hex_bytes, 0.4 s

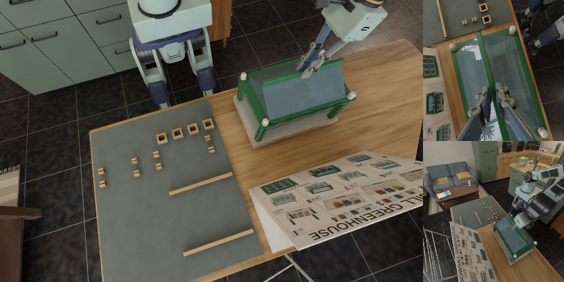R 238 445 387, -26 96 -8, -30 0 95, 11. Base. Camera 673, -4 93 37, 100 4 0

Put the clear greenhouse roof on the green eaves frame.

7FA7FD81B800800800D43800800800
